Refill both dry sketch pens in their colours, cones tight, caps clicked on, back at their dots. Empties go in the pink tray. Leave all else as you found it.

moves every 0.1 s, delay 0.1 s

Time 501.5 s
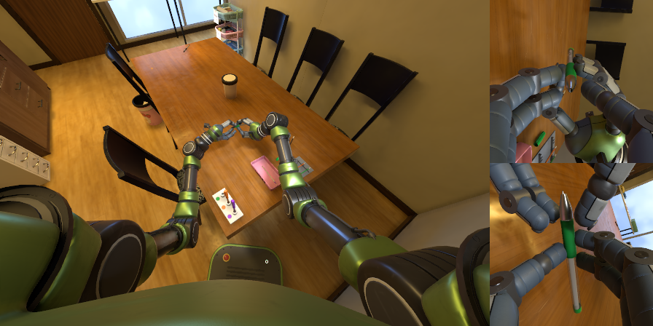C557 R492655410426529561503411545005t500488645i512510647m488510646e547637299 L485652403568534565531406517017t500518645i512483647m488484646e445653277

L499502499533516532500
L499502499543521541500t500501500
L498502500549524547500
L498502500550526549500
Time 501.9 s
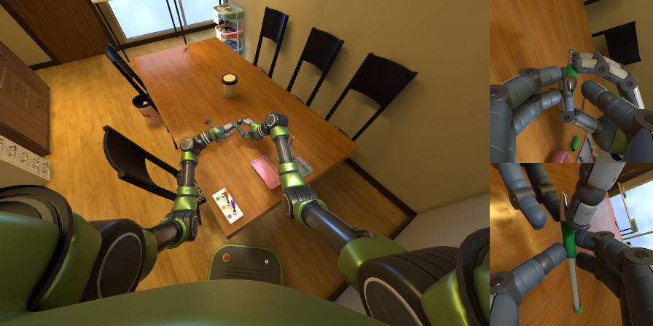C557 R492655410426529561503411545005t500488645i512510647m488510646e547637299 L484653403567534566557420483017t500518645i512483647m488484646e444651283

L497501500551527549500
L497500500550527549500
L498499501550526549500
L498498502550526549500
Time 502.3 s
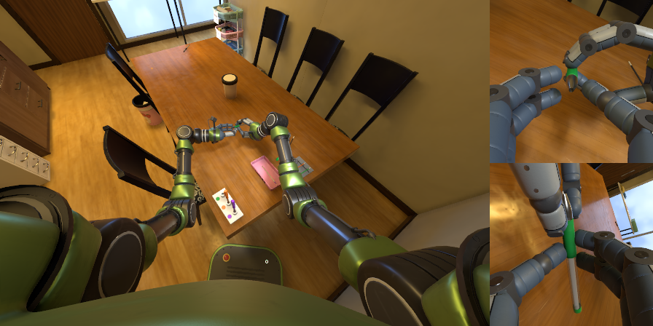C557 R492655410426529561503411545005t500488645i512510647m488510646e547637299 L483654403567533566573486433018t500518646i512483647m488484646e442647292

L498499502551526549500
L498497502551526550500
L499497501551526550500
L499496501551525550500
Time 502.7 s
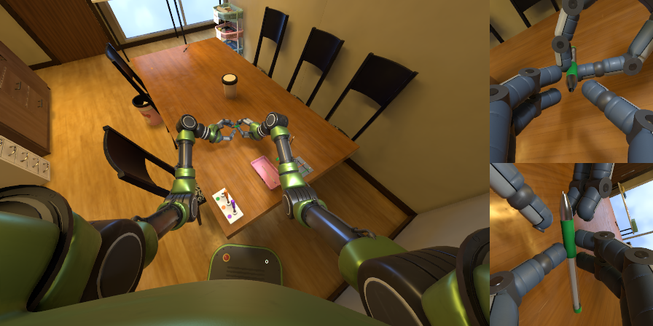C557 R492655410426529561503411545005t500488645i512510647m488510646e547637299 L483653404568533565537562431018t500518646i512483647m488484646e443645296

L500496501551525550500
L500496500551525550500
L501496499551525550500
L502496499551525550500
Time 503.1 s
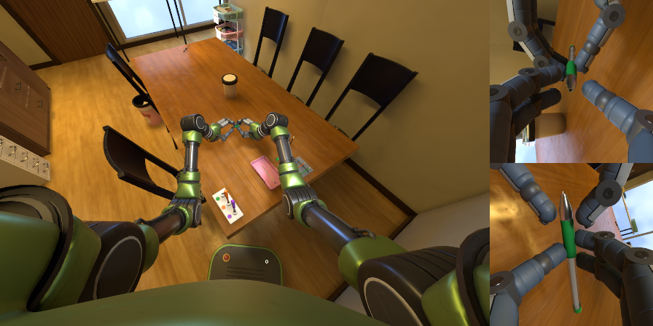C557 R492655410426529561503411545005t500488645i512510647m488510646e547637299 L482652405568533565475594478018t500518646i512483647m488484646e447647291

L502496499552525549500
L502496498552525549500
L503497497552525549500
L503497496551524548500
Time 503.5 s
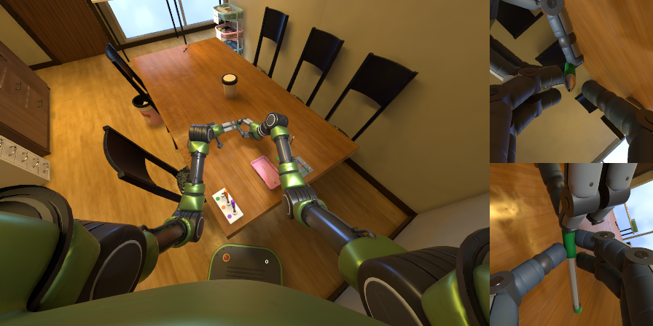C557 R492655410426529561503411545005t500488645i512510647m488510646e547637299 L483651405569534565431560542018t500518646i512483647m488484646e449652281

L503498496546522543500
L502499497538518535500
L500499498525511522500
hold
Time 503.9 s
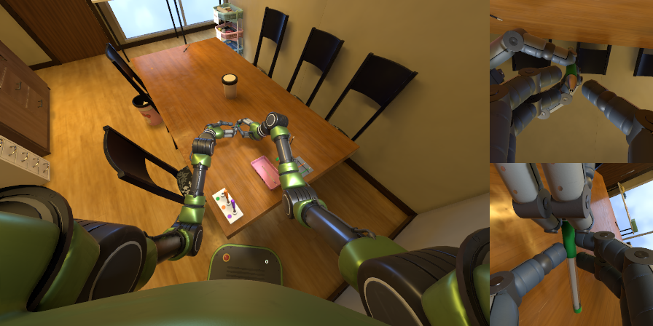C557 R492655410426529561503411545005t500488645i512510647m488510646e547637299 L484651404568535564434490575018t500518646i512483647m488484646e448654272

L500499499
hold
hold
hold
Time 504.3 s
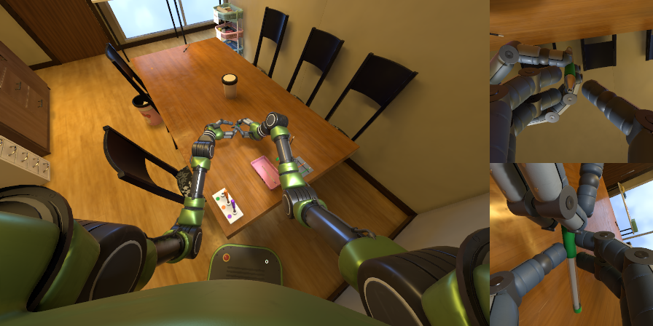C557 R492655410426529561503411545005t500488645i512510647m488510646e547637299 L484651404568534565439476576018t500518646i512483647m488484646e448655270

hold
hold
L499499500
hold
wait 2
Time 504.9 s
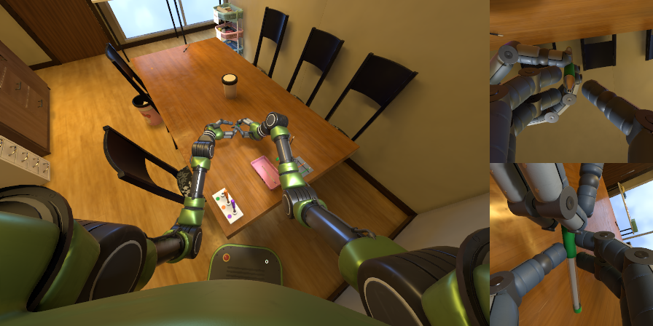C557 R492655410426529561503411545005t500488645i512510647m488510646e547637299 L484651405568534565439476576018t500518646i512483647m488484646e448655271

hold
Lt500495500i500505500m500504500
hold
Lt500495500i500505500m500504500
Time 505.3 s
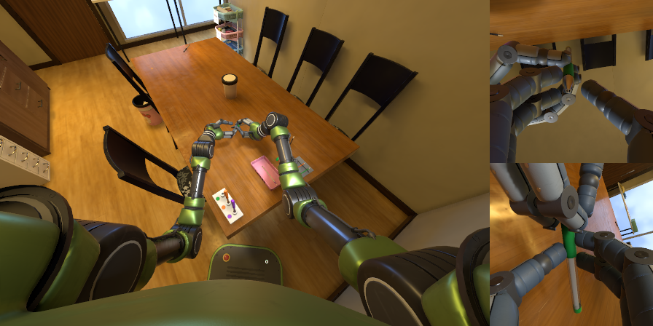C557 R492655410426529561503411545005t500488645i512510647m488510646e547637299 L483651405568534565439476576015t500517646i512485647m488485646e448655271

Lt500495500i500506500m500505500
Lt500495500i500501500
Lt500495500m500505500
Lt500495500m500505500
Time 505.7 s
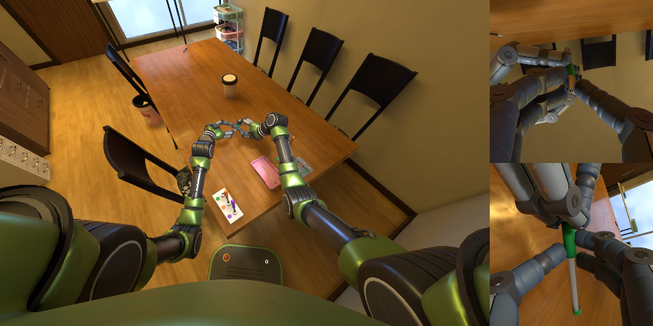C557 R492655410426529561503411545005t500488645i512510647m488509646e547637299 L483651405568534565439476576005t500511646i512488647m488490646e448655271

Lt500497500m500505500
Lt500499499i500503499m500500499
Lt500496498i500507498m500501499
Lt500494497i500508497m500502498
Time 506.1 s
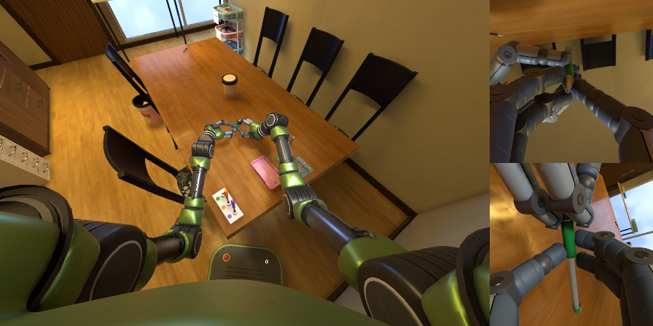C557 R492655410426529561503411545005t500488645i512510647m488509646e547637299 L483651405568534565439476576001t500508646i512487647m488494646e448655271

hold
L500500499495498496500
L500500499486493488500
L499499500475488477500
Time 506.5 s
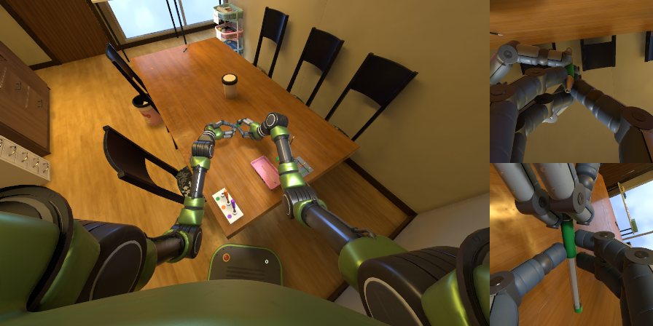C557 R492655410426529561503411545005t500488645i512510646m488510646e547637299 L483651405568534565438480576000t500507645i512488647m488495645e448655271

L498500501464482467500m500501500
L497500501457479460500
L497501501453477457500
L498501500452477456500
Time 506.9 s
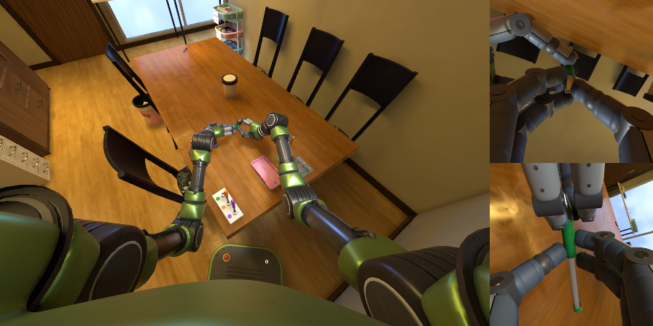C557 R492655410426529561503411545005t500488645i512510646m488510646e547637299 L483651405569534564427534559000t500507645i512488647m488496645e449653276

L498502500451477457500
L498502499451477457500
L499502499451477456500
L499502498451477456500
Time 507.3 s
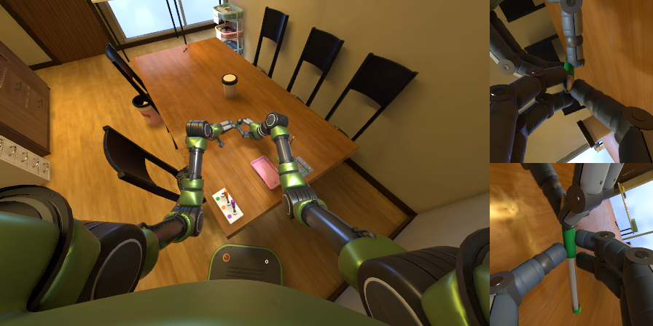C557 R492655410426529561503411545005t500488645i512510647m488509646e547637299 L482652405569534564450587507000t500507645i512488647m488496645e449650286

L500502497452478456500
L500502497452478456500
L501501497452478455500
L501501497452477455500
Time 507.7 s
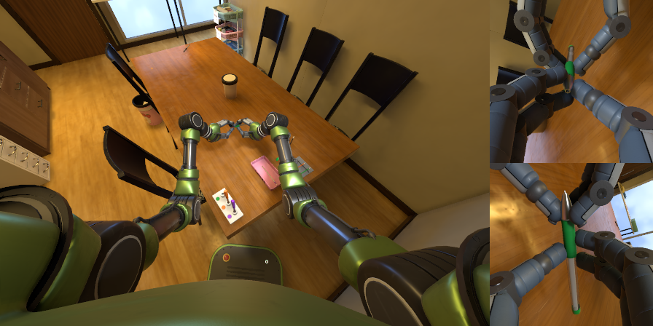C557 R492655410426529561503411545005t500488645i512510647m488509646e547637299 L482653405569534564503587450000t500507645i512488647m488496645e446646295

L501500496452477455500
L502500496452477455500
L502500496452477455500
L502499496452478455500
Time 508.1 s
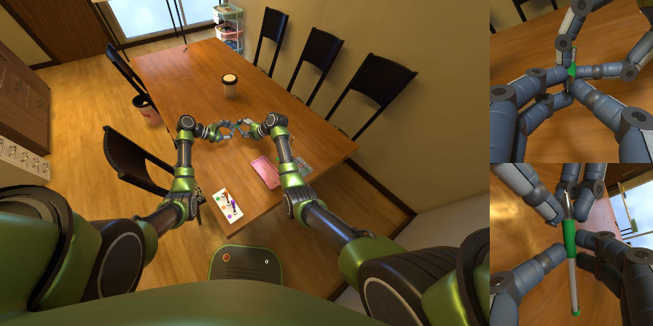C557 R492655410426529561503411545005t500488645i512510647m488509646e547637299 L483653404569533564554534423000t500507645i512488647m488496645e442644297

L502499496452477455500
L502498497452477455500
L503497497452477455500
L503497497453477455500
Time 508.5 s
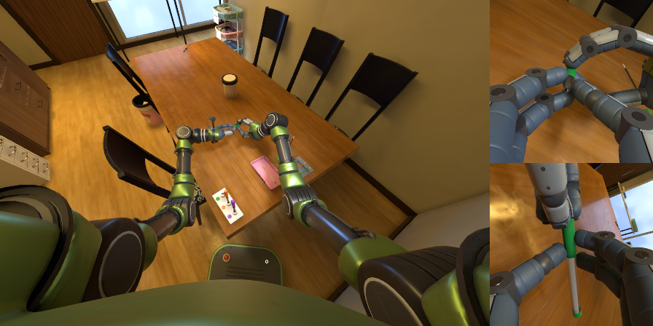C557 R492655410426529561503411545005t500488645i512510647m488509646e547637299 L483653403569533564572460443000t500507645i512488647m488496645e442647292

L503496498453477455500
L502497498456478458500
L501497499462481464500
L501497498472486473500t500498499i500504499
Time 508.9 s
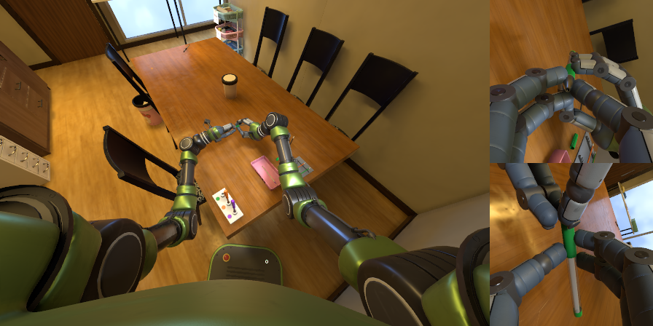C557 R492655410426529561503411545005t500488645i512510647m488509646e547637299 L484652403569533564546412495000t500507645i512488647m488496645e444651283

L501498499t500499500i500501500
L501499499494496493500t500501500i500498500m500498500
Lt500503500i500497500m500497500
Lt500504499i500496499m500495500
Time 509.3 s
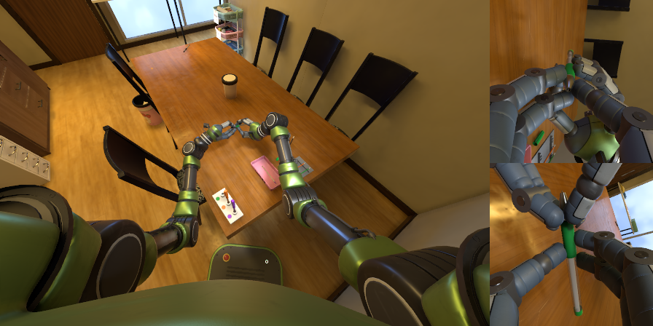C557 R492655410426529561503411545005t500488645i512510647m488510646e547637299 L484652403569532565529406516000t500508645i512487647m488495645e445653278

Lt500509500i500493500m500491501
Lt500509500i500496500m500491501
Lt500506500i500499500
L500499499t500502500m500495501
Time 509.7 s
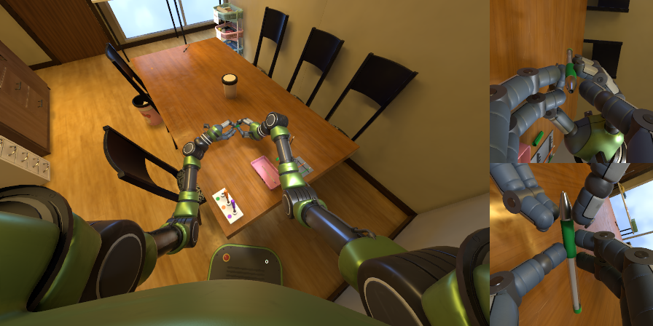C557 R492655410426529561503411545005t500488645i512510647m488509646e547637299 L484652403569532565528405516016t500517645i512481647m488487646e445653277

hold
L500499499505502505500i500501500
L500500499514507514500
L500501499526513525500
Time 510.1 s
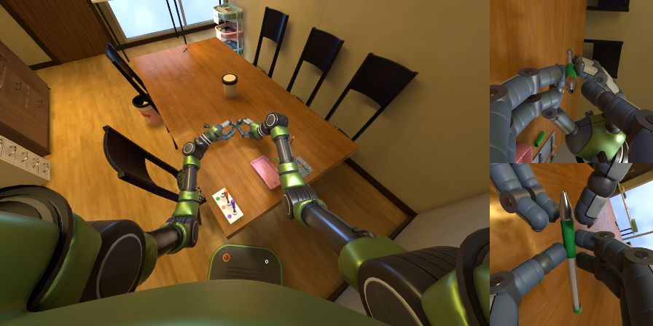C557 R492655410426529561503411545005t500488645i512510647m488509646e547637299 L484652403569532565531406513018t500518645i512482647m488483646e445653277

L499501499537518534500
L498502499544522541500
L498502499548524544500
L497501499549525545500
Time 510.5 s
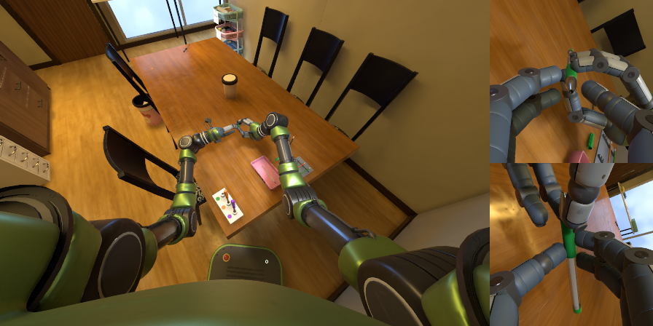C557 R492655410426529561503411545005t500488645i512510647m488509646e547637299 L484653403569532565563429468018t500518645i512483647m488483646e443650285

L497500500549525545500
L497500500549525546500
L498500501549524546500
L498499501549524546500
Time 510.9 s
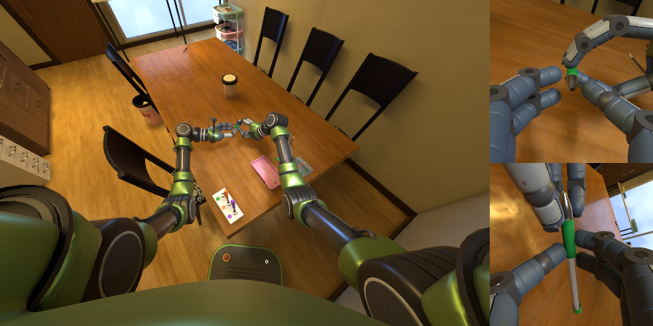C557 R492655410426529561503411545005t500488645i512510647m488509646e547637299 L483653403570532564568498427018t500518645i512483647m488483646e441646294

L499498501549524546500
L498497501549524546500
L499496501549524546500
L499496501549524546500
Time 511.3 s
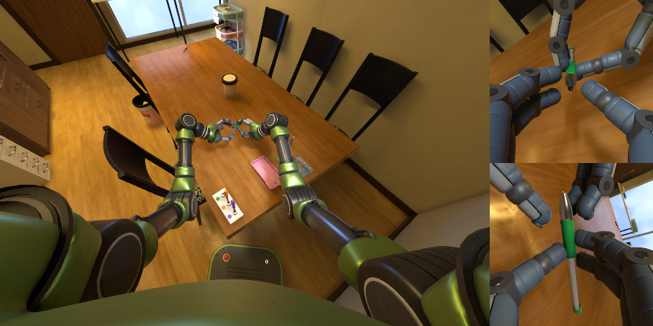C557 R492655410426529561503411545005t500488645i512510647m488509646e547637299 L482653404570533563529568432018t500518645i512483647m488483646e443644297

L500496501549524546500
L500496500550523546500
L501495500550523546500
L501496499550523546500
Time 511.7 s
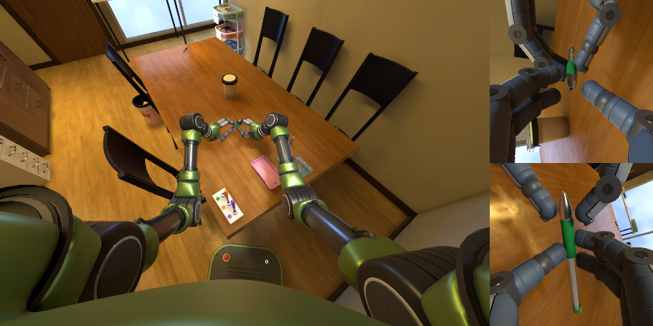C557 R492655410426529561503411545005t500488645i512510647m488509646e547637299 L482652405570534563472594481018t500518645i512483647m488483646e446647293

L502496498550523546500
L502496497550523546500
L502496497550523545500
L502497497547522542500
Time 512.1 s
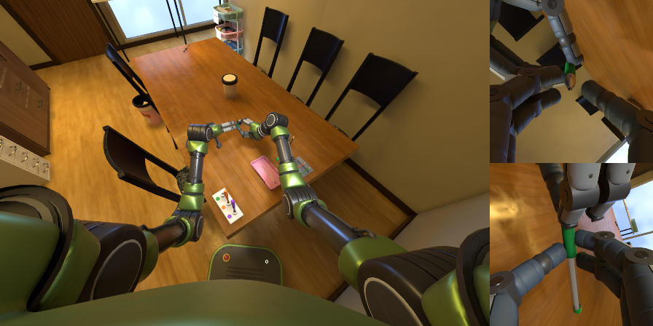C557 R492655410426529561503411545005t500488645i512510647m488509646e547637299 L482651405569534563432560542018t500518645i512483647m488483646e449651283

L502498497541519536500
L501498497531513526500
L501498498518507515500
hold
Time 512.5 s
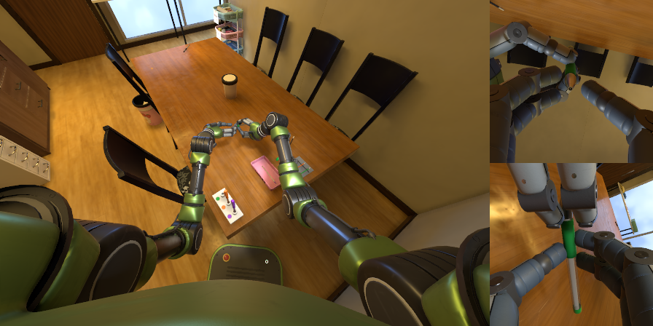C557 R492655410426529561503411545005t500488645i512510647m488509646e547637299 L483650404569534564431506572018t500518645i512483647m488483646e449654273

L500499499
hold
hold
hold
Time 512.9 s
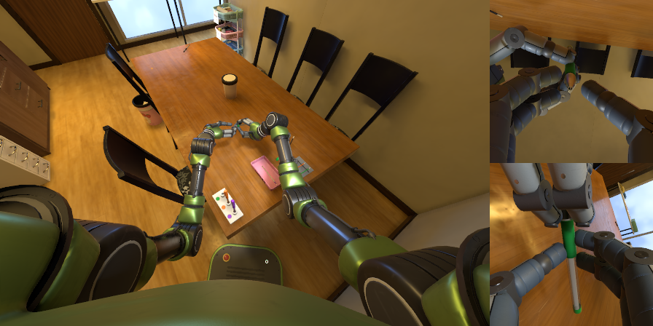C557 R492655410426529561503411545005t500488645i512510647m488509646e547637299 L483650404569534564431501573018t500518645i512483647m488483646e448654272

L500500500500501499500t500497500i500504500m500504500
Lt500496500i500505500
Li500505500m500505500
Lt500496500i500505500m500505500
Lt500496500i500505500m500505500
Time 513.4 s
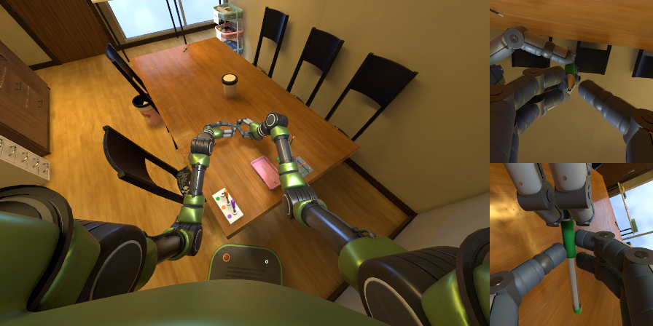C557 R492655410426529561503411545005t500488645i512510647m488509646e547637299 L483651404570533564432501573011t500515645i512487647m488487646e448654272

Lt500496500i500506500m500505500
Lt500496500i500500499m500505500
Lt500501500m500505500
Lt500498499i500504498m500501499
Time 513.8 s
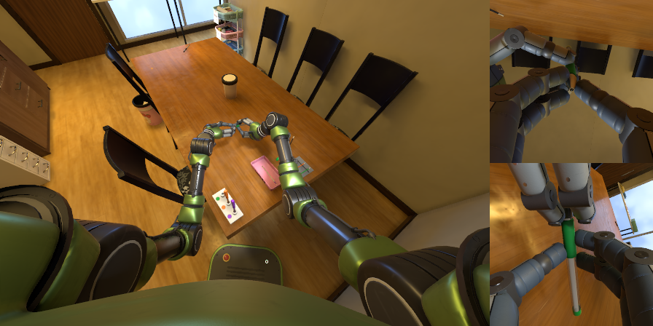C557 R492655410426529561503411545005t500488645i512510647m488509646e547637299 L483651404570533564432502573003t500511645i512489648m488492647e448654272

Lt500497499i500507498m500501499
L500499499499499499500t500496499
L500499499491496492500
L499499500482492484500
